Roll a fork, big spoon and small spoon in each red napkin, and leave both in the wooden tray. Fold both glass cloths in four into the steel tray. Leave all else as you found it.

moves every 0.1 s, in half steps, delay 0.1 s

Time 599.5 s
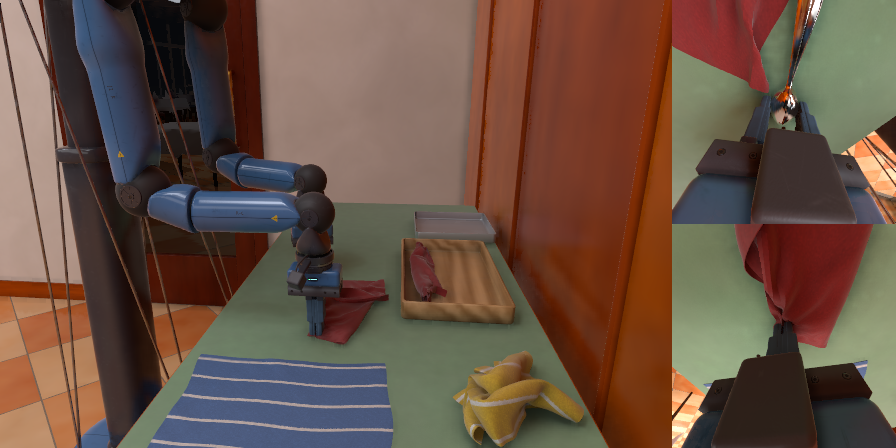C516 R491611459500600500599500487002e412545471 L486611526500600500402500482038e424545576

L501500522500506500500
L501500515501506498500
L501500509
hold
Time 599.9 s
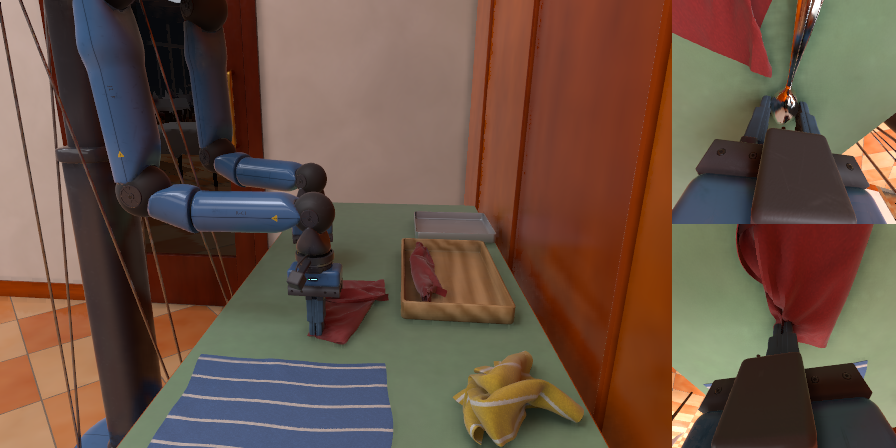C516 R491611459500600500599500487002e412545471 L486611532500600500401500488038e421545578

hold
L503500510499504502500
L505500521499508502500
L507500530500512500500
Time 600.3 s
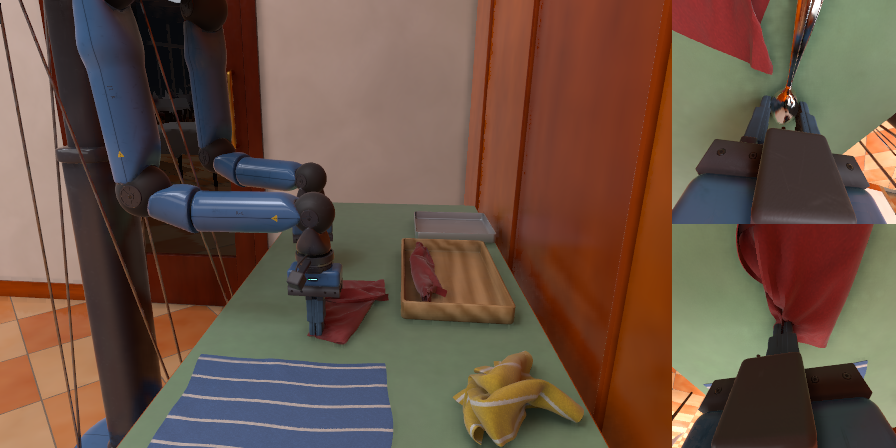C516 R491611459500600500599500487002e412545471 L487611533500600499400500491038e421545579

L508500537503514499500
L510500539503514499500
L511500542500512500500
L510500544500512500500
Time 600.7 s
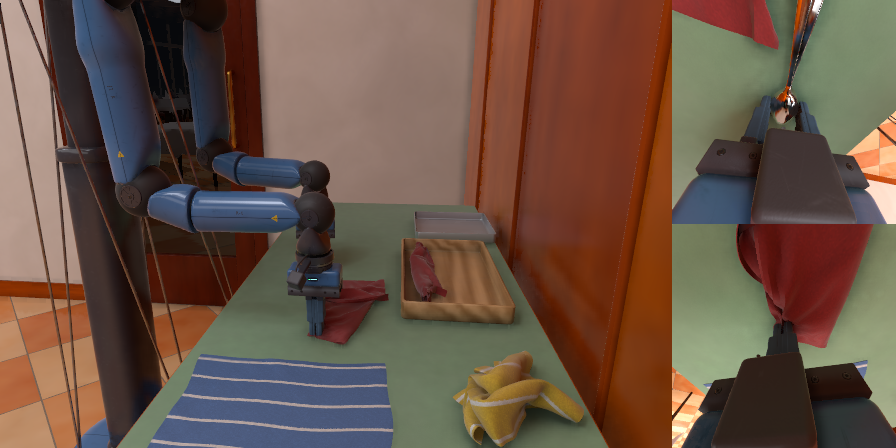C516 R491611459500600500599500487002e412545471 L488611540500600500400500500038e419545580

L509500546500512500500
L511500548502510501500
L512500551503510499500
L511500553501508498500
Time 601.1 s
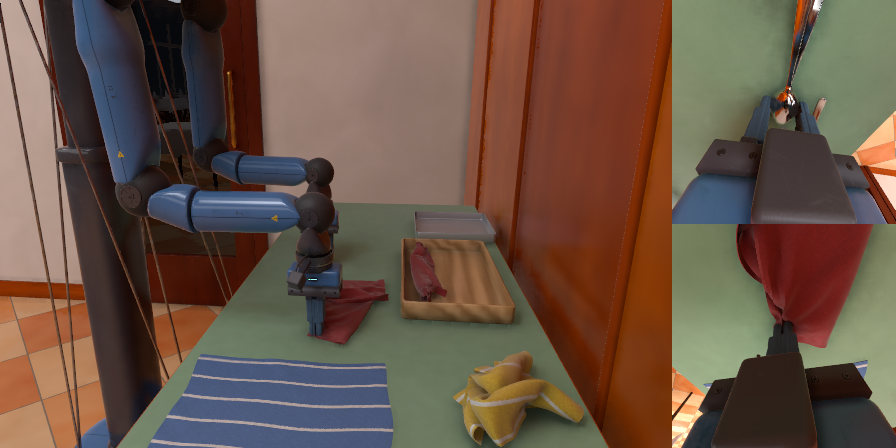C516 R491611459500600500599500487002e412545471 L490611551500600499400500508038e417545581

L511500553500506500500
L513500553
L515500554
L516500557
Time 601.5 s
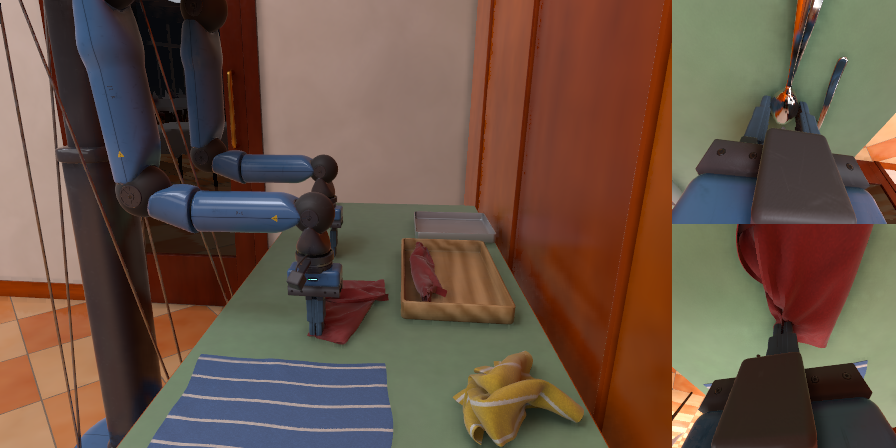C516 R491611459500600500599500487002e412545471 L493611563500600499401500513038e415545580

L518500557
L518500557
L519500555
L517500548
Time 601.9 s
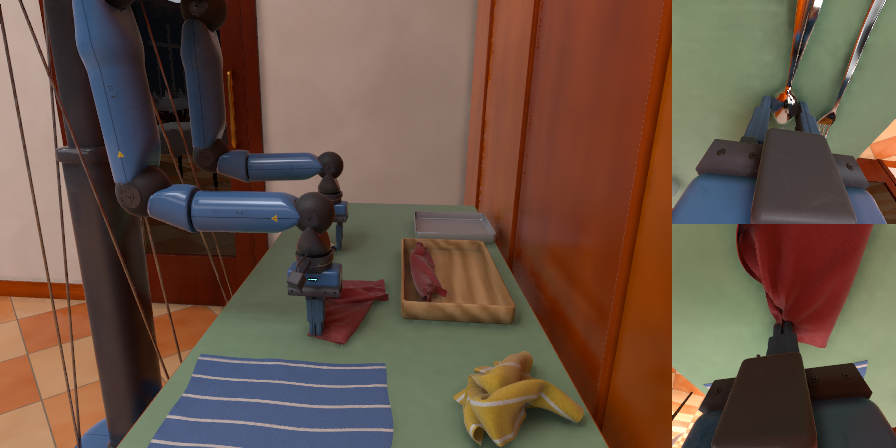C516 R491611459500600500599500487002e412545471 L497611576500600499401500513038e417545579

L513500541
L511500529
L508500520503500499516
hold
